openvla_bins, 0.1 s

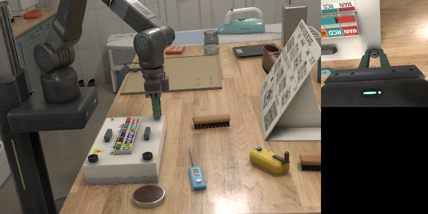R -10 18 1327, 10 92 38, 8 -39 92, 25. Base. Camera 1460, -10 -92 -38

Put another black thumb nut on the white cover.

128 128 128 129 128 127 94 128 128 128
